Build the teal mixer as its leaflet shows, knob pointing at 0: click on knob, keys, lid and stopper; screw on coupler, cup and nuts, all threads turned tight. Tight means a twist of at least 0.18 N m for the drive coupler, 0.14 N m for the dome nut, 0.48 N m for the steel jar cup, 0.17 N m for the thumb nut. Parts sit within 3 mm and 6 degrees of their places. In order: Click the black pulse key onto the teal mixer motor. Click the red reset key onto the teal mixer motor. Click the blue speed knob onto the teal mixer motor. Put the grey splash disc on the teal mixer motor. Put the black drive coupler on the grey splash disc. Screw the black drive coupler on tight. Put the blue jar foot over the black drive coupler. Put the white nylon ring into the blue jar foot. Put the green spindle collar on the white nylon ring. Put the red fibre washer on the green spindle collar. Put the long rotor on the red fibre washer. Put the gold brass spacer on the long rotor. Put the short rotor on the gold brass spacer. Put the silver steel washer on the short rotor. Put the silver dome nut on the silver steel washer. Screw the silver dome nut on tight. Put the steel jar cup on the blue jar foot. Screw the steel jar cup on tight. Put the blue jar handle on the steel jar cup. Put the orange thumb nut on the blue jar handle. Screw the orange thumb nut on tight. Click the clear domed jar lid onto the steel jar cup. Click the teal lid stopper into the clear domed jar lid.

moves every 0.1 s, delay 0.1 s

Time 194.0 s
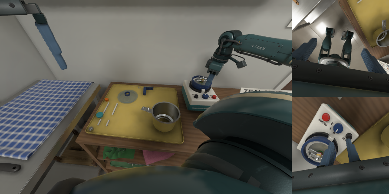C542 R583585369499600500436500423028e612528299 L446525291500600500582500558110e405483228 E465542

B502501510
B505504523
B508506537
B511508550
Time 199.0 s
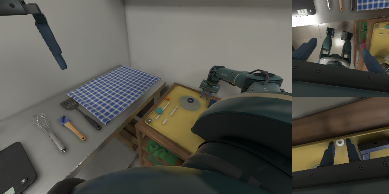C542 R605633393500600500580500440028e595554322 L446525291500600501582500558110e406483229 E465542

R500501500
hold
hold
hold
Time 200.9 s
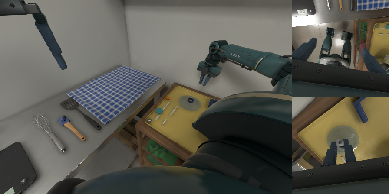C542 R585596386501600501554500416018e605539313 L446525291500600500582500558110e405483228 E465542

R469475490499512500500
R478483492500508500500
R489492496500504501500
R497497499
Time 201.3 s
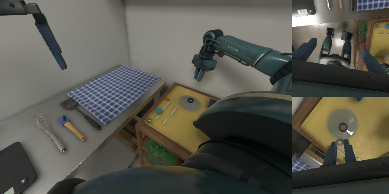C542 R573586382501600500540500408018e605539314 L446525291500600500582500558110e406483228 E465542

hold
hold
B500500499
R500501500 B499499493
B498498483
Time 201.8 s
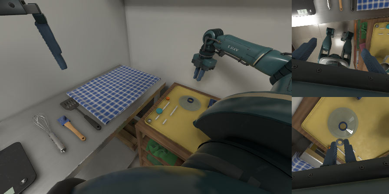C542 R572586382500600500540500408018e604539314 L446525291500600500582500558110e405483228 E465542

B496497470
B495496458
B494495448
B493495440
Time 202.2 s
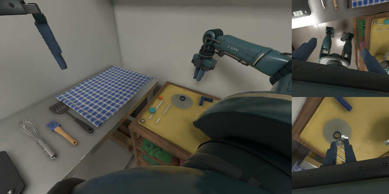C542 R572586382500600500540500408018e605539314 L446525291500600500582500558110e406483228 E465542

B492494434
B492494429
B492493426
B491493425
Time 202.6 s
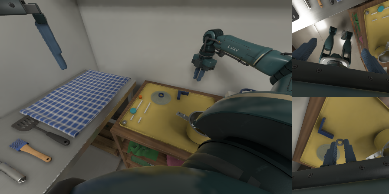C542 R572586382500600500540500408018e604539314 L446525291500600500582500558110e405483228 E465542

B491494427
B492494430
B493494436
R499500500500500499500 B493495444
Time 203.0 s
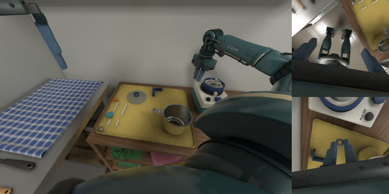C542 R572586382500600500540500408018e607539311 L446525291500600500582500558110e406483231 E465542

R500500500 B494496453
B496497464
B498498476
B499499488
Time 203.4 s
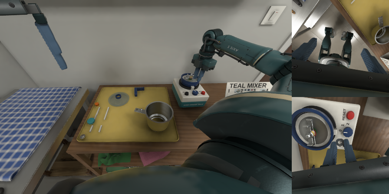C542 R572586382500600500540500408018e604539314 L446525291500600500582500558110e405483229 E465542

hold
hold
hold
hold
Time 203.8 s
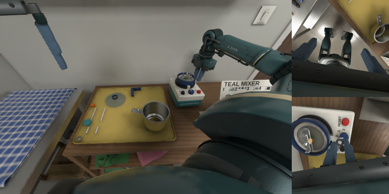C542 R572586382501600500540500408018e604539314 L446525291500600500582500558110e405483228 E465542

R500500502
R497497509500504500500
R494495519500508500500
R490493530500511501500
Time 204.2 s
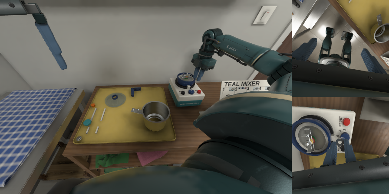C542 R572586383501600500538500407018e603540316 L446525291500600500582500558110e405483229 E465542

R488492537500514501500
R488494536500514500500
R490498532500512500500
R493505521500509500500
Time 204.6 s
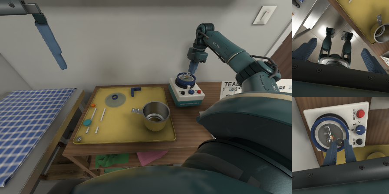C542 R567582398500600499520499402018e589548328 L446525291500600500582500558110e405483228 E465542

R497510510501505499500
R500508503501502499500
hold
hold
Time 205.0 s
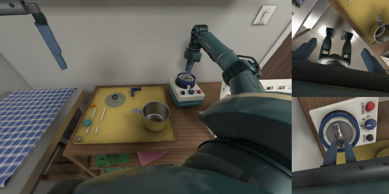C542 R565585404500600500511500401018e582549333 L446525291500600500582500558110e405483228 E465542

hold
R500501501
R499503502
R499504501
R500505500
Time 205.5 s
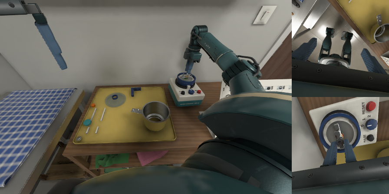C542 R565586404500600500511500401018e582549333 L446525291500600500582500558110e405483228 E465542

R500505500
R500506500
R500506500
R500505500
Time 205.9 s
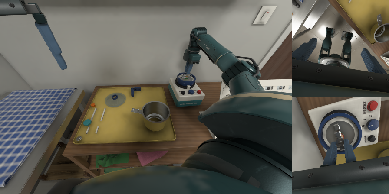C542 R565589404500600500511500401018e582550332 L446525291500600500582500558110e405483228 E465542

R500504500
R500503500
hold
hold
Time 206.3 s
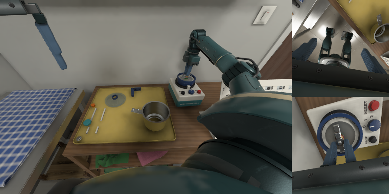C542 R565590404500600500511500401018e582550332 L446525291500600500582500558110e405483228 E465542

R500500500500500501510
R500500500500500501508
hold
hold
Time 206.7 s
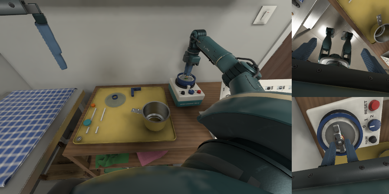C542 R565590404499600500511500401027e583550332 L446525291500600500582500558110e405483228 E465542

hold
R500493500
R499484500500500500503
R490481494
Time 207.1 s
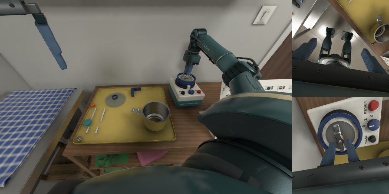C542 R565587404499600500511500401029e582549333 L446525291500600500582500558110e405483228 E465542

R478484487500499499500
R465491479500498499500
R455500473500497500500
R450506470500497500500
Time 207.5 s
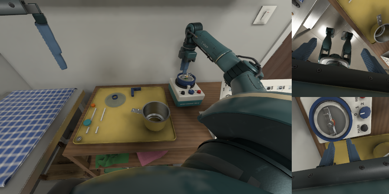C542 R553582397500600500513500401029e583549332 L446525291500600500582500558110e405483228 E465542

R447508469500497500500
R446510468499497501500
R446510468499497501500e488505506
R447510469e485502508
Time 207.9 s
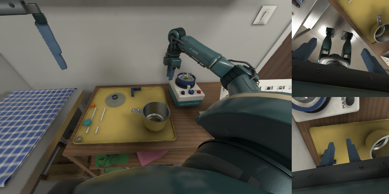C542 R530586383500600500517500402029e582553332 L446525291500600500582500558110e405483228 E465542

R446509469500498501500e480503510
R446509468499497501500e476504511
R447509468499497500500e472504511
R447510469500497500500e469502511
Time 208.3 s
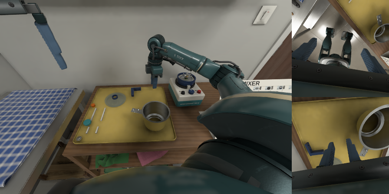C542 R503591367500600500522500402029e570555337 L446525291500600500582500558110e405483228 E465542

R447510469500497501500e466504510
R447509469500497501500e462499510
R447509469500497500500e459499508
R448509469499497500500
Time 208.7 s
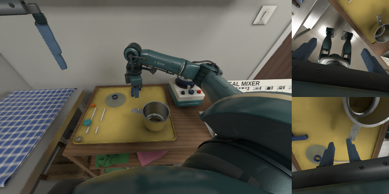C542 R483594355500600500526500403029e558555341 L446525291500600500582500558110e405483228 E465542

R448509469499497501500
R447509469500497501500
R447509469500498500500
R448509468500498500500
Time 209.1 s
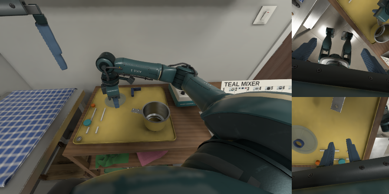C542 R459599341500600500530500405029e537557342 L446525291500600500582500558110e405483228 E465542

R448509468500497501500
R447510469500497501500
R448511469500497500500
R449516469500497500500
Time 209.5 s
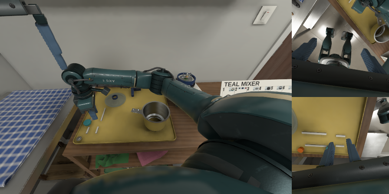C542 R433604325501600500534500406029e508558333 L446525291500600500582500558110e405483228 E465542

R452522471500497501500
R463528478500497501500
R477533486
R489529494500499501500
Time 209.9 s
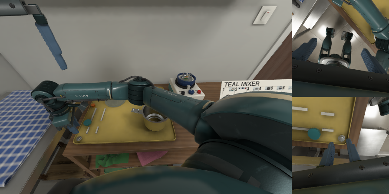C542 R417615315500600500538500407029e492561321 L446525291500600500582500558110e405483229 E465542

R496520499
R500510501
hold
hold
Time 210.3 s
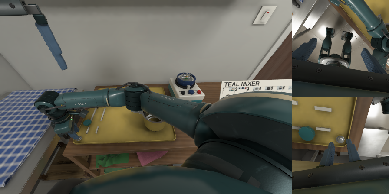C542 R416621314500600500538500408029e492563320 L446525291500600500582500558110e405483228 E465542

R498505500500500500471
R496511499
R496513499
R497512499
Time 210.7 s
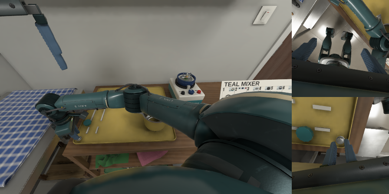C542 R415624314500600500538500408010e490565318 L446525291500600500582500558110e405483228 E465542

R498512500
R499511500
R500507499
R500502500500500499500
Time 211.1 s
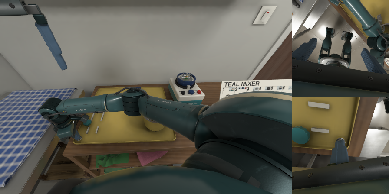C542 R414628314499600500538500408000e490566316 L446525291500600500582500558110e405483228 E465542

hold
hold
R504502502
R507502505
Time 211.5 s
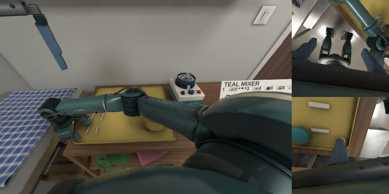C542 R415628314500600500538500408000e490566316 L446525291500600500582500558110e405483229 E465542

R509502506
R508501506
R505497504
R502492502500500500534
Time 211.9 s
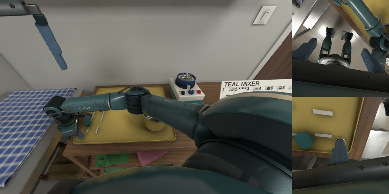C542 R418628316500600500538500408000e492566319 L446525291500600500582500558110e405483228 E465542

R500486500
R500483500
R500486500
R500490500
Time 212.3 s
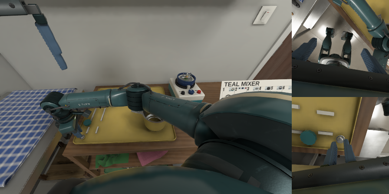C542 R418622316500600500538500408026e493564321 L446525291500600500582500558110e405483228 E465542

R500495500
R500498500
hold
hold
R499505499500486500500
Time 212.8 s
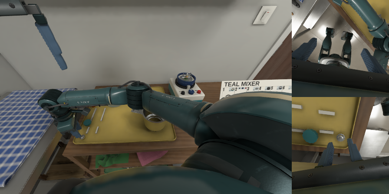C542 R418620316500600500538500408034e493563321 L446525291500600500582500558110e405483228 E465542

R499509499500471500500e500505497
R500511499500466501500
R500511499500467501500
R500511500500471500500
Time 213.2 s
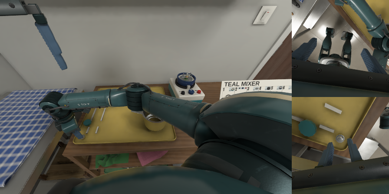C542 R418623316500600500568500426034e493564320 L446525291500600500582500558110e405483228 E465542

R500512500500476500500
R499514500500486500500
R500514500500496500480
R500509500
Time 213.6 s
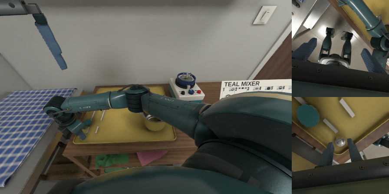C542 R417629316500600500589500454034e492566319 L446525291500600500582500558110e405483228 E465542

hold
hold
hold
hold
R500490500
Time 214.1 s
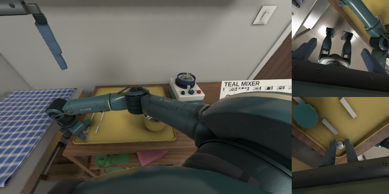C542 R417631316500600500589500454023e492566319 L446525291500600500582500558110e405483228 E465542

R501479501
R506467503
R513459508
R526460516500499500500
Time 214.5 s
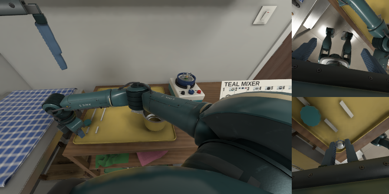C542 R419623317500600500589500454023e494563322 L446525291500600500582500558110e405483228 E465542

R539466523
R547474528
R551480530
R553485530500499499500
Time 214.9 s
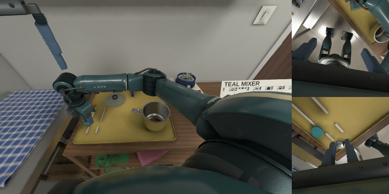C542 R434608326499600500589501454023e509557334 L446525291500600500582500558110e405483228 E465542

R553488531
R553489531500499500500e552497512
R553489531e552499507
R553489531e549494504
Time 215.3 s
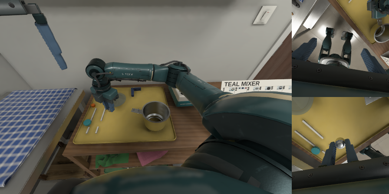C542 R457601339499600500590501456023e533554342 L446525291500600500582500558110e405483228 E465542

R553489531500499499500
R553489530
R552489530
R552489531
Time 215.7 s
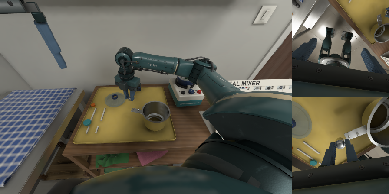C542 R484595355500600500590500457023e560550341 L446524291500600500582500558110e405483228 E465542

R552489531500499499500
R552488531
R552488530
R553489530
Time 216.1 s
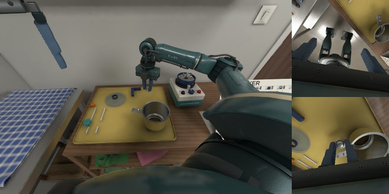C542 R504591367500600499590500457023e572548338 L446524291500600500582500558110e405483228 E465542

R553489531500499500500
R552488531
R552488530
R552488530
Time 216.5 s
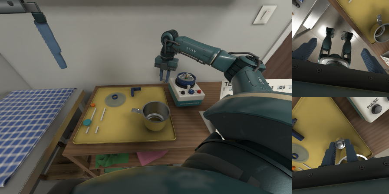C542 R527586381500600499591500458023e583545332 L446524291500600500582500558110e405483228 E465542

R552489530501499500500
R552490530
R550491530
R543495526
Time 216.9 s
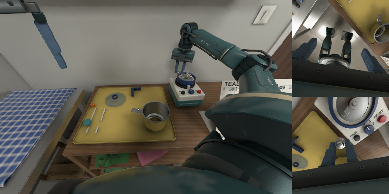C542 R550581394499600499591501459023e587543330 L446524291500600500582500558110e405483228 E465542

R533501520500499499500
R519506512
R507509506
R502507502
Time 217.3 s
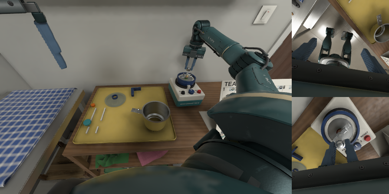C542 R566581403500600499591500460023e584542332 L446524291500600500582500558110e405483228 E465542

hold
R499500500
hold
hold
